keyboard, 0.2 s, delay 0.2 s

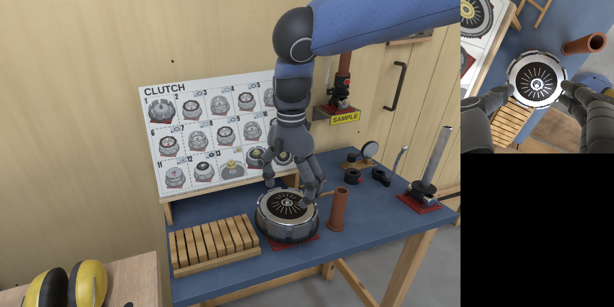R 119 401 511, 1 100 -2, 70 -2 -71, 87, tips 0 -56 177, 15 54 178, -15 54 178. Base. Camera 535, -3 50 87, 100 6 0

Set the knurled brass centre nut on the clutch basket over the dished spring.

> d2 r5 w2 x11 thumb 0 8 0 index 0 -8 0 middle 0 -8 0
